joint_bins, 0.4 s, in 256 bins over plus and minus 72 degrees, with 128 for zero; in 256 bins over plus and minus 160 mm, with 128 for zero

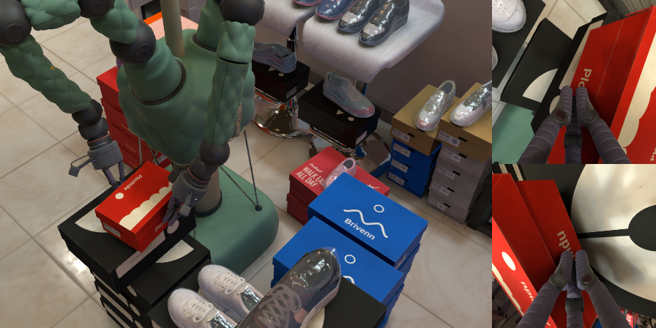R joints 101 7 50 128 121 47 26, 129 -378 673, 56 -15 -82, -81 -28 -51, 6. L joints -45 74 3 95 66 20 137, 294 -350 675, -24 -53 -82, -36 -74 58, 6. Torso joints 120. Camera 1041 -841 1807, -47 50 -73, 74 68 -1

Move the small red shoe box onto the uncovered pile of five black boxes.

147 136 127 122 117 130 129 21 119 133 130 123 130 131 127 21 128
